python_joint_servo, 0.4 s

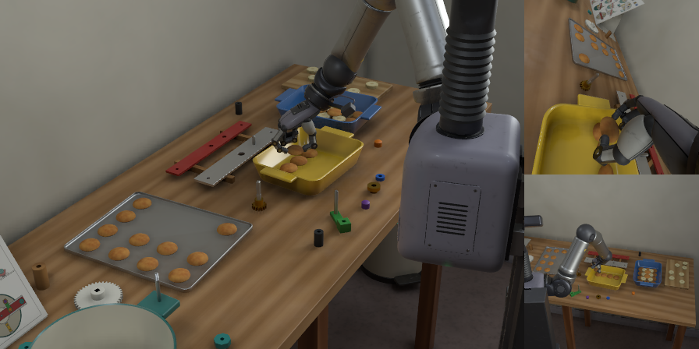R joints 161 23 -38 121 64 -34 -127, 394 -334 75, 0 0 -100, 89 45 1, 19, tips 13 17 90, 14 60 91, 6 37 56, -8 35 50. Torso joints 748. Base. Camera 17 1021 822, 27 -83 -49, -95 -30 -3
arm.servo_j([2.801, 0.399, -0.672, 2.105, 1.125, -0.596, -2.215])
arm.gripper.move(0.019)
arm.move_thumb(0.013, 0.017, 0.090)
arm.move_index(0.014, 0.060, 0.091)
arm.move_middle(0.006, 0.037, 0.056)
arm.move_ring(-0.008, 0.035, 0.050)
torso.move(0.748)
base.move(0.000, 0.000, 0.000)

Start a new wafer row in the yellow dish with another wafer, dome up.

arm.servo_j([2.786, 0.444, -0.665, 2.101, 1.139, -0.565, -2.260])
arm.gripper.move(0.015)
arm.move_thumb(0.013, 0.018, 0.090)
arm.move_index(0.014, 0.057, 0.090)
arm.move_ring(-0.008, 0.035, 0.051)
